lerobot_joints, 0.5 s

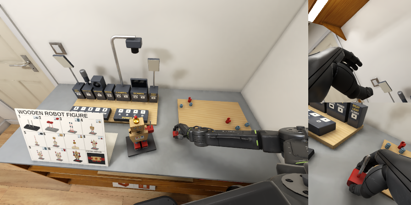R joints 38 61 -86 107 0 -36 112, 443 -216 876, 8 38 -92, 98 -20 1, 25, tips 13 20 104, 20 57 105, 5 57 105, -8 34 48, -18 34 43. L joints 142 110 -116 137 47 -39 55, 461 362 1371, 78 -19 -59, -62 -13 -77, 50, tips 13 -8 104, 17 -71 106, 3 -70 105, -11 -71 102, -23 -72 92. Torso joints 872. Base. Head -12 48. Camera 129 -16 1541, 65 -14 -74, -21 -98 0
{"right_j1.pos": 37.8, "right_j2.pos": 61.1, "right_j3.pos": -85.9, "right_j4.pos": 107.5, "right_j5.pos": -0.4, "right_j6.pos": -35.9, "right_j7.pos": 111.6, "right_grip.pos": 31, "right_thumb_x.pos": 12.7, "right_thumb_y.pos": 20.0, "right_thumb_z.pos": 104.1, "right_index_x.pos": 19.7, "right_index_y.pos": 57.2, "right_index_z.pos": 105.2, "right_middle_x.pos": 4.9, "right_middle_y.pos": 57.2, "right_middle_z.pos": 104.9, "right_ring_x.pos": -8.1, "right_ring_y.pos": 34.2, "right_ring_z.pos": 47.9, "right_little_x.pos": -18.0, "right_little_y.pos": 33.9, "right_little_z.pos": 43.4, "left_j1.pos": 141.8, "left_j2.pos": 110.0, "left_j3.pos": -116.2, "left_j4.pos": 136.9, "left_j5.pos": 47.5, "left_j6.pos": -39.1, "left_j7.pos": 54.6, "left_grip.pos": 61, "left_thumb_x.pos": 12.5, "left_thumb_y.pos": -8.1, "left_thumb_z.pos": 104.3, "left_index_x.pos": 17.4, "left_index_y.pos": -70.7, "left_index_z.pos": 105.6, "left_middle_x.pos": 3.2, "left_middle_y.pos": -69.8, "left_middle_z.pos": 104.8, "left_ring_x.pos": -10.6, "left_ring_y.pos": -70.7, "left_ring_z.pos": 102.2, "left_little_x.pos": -23.1, "left_little_y.pos": -72.0, "left_little_z.pos": 91.7, "t1.pos": 872.4, "forward.pos": 0.0, "left.pos": 0.0, "turn_left.pos": 0.0, "pan.pos": -12.4, "tilt.pos": 48.0}

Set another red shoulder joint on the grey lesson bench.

{"right_j1.pos": 29.7, "right_j2.pos": 58.7, "right_j3.pos": -86.2, "right_j4.pos": 113.4, "right_j5.pos": -11.9, "right_j6.pos": -42.7, "right_j7.pos": 116.9, "right_grip.pos": 12, "right_thumb_x.pos": 14.7, "right_thumb_y.pos": 42.5, "right_thumb_z.pos": 97.1, "right_index_x.pos": 18.5, "right_index_y.pos": 45.6, "right_index_z.pos": 102.0, "right_middle_x.pos": 4.6, "right_middle_y.pos": 47.1, "right_middle_z.pos": 101.1, "right_ring_x.pos": -8.2, "right_ring_y.pos": 33.9, "right_ring_z.pos": 48.4, "right_little_x.pos": -17.7, "right_little_y.pos": 33.9, "right_little_z.pos": 43.4, "left_j1.pos": 141.8, "left_j2.pos": 109.8, "left_j3.pos": -116.2, "left_j4.pos": 136.8, "left_j5.pos": 47.5, "left_j6.pos": -39.1, "left_j7.pos": 54.7, "left_grip.pos": 62, "left_thumb_x.pos": 12.5, "left_thumb_y.pos": -8.2, "left_thumb_z.pos": 104.2, "left_index_x.pos": 17.9, "left_index_y.pos": -70.8, "left_index_z.pos": 105.6, "left_middle_x.pos": 3.2, "left_middle_y.pos": -70.3, "left_middle_z.pos": 105.3, "left_ring_x.pos": -10.6, "left_ring_y.pos": -71.0, "left_ring_z.pos": 102.2, "left_little_x.pos": -23.2, "left_little_y.pos": -72.0, "left_little_z.pos": 91.8, "t1.pos": 871.7, "forward.pos": 0.0, "left.pos": 0.0, "turn_left.pos": 0.0, "pan.pos": -12.4, "tilt.pos": 48.0}
